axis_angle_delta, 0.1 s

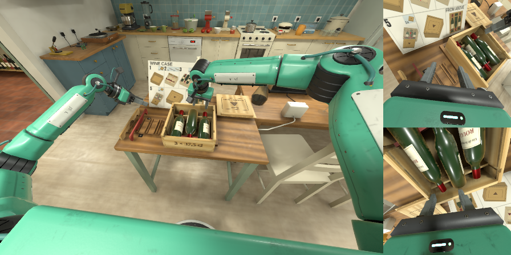R 689 29 160, 31 -1 -95, 23 97 6, 57. L 657 326 178, 45 -57 -69, -69 -71 15, 55. Base. Head 7 46. Camera 135 12 565, 69 8 -72, 11 -99 0

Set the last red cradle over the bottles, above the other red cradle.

right position: 1.6 -4.0 0.9; rotation: 0.26 0.29 -0.92 13.6; gripper: 5.4
left position: 0.4 1.7 -1.9; rotation: 0.33 0.35 0.88 14.8; gripper: 4.5
base: 0.0 0.0 0.0
